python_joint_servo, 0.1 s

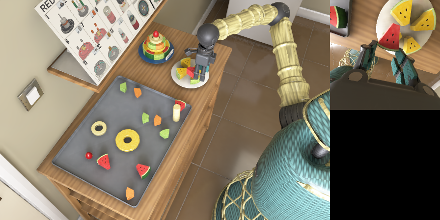R joints 137 72 72 125 -63 -104 -116, 511 -353 959, 0 0 -100, -17 -98 0, 49. Torso joints 380. Camera 481 569 2036, 11 -53 -84, -97 -22 1
arm.servo_j([2.384, 1.258, 1.258, 2.178, -1.103, -1.809, -2.028])
arm.gripper.move(0.049)
torso.move(0.380)

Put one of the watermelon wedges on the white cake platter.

arm.servo_j([2.414, 1.327, 1.252, 2.204, -1.108, -1.864, -2.029])
arm.gripper.move(0.047)
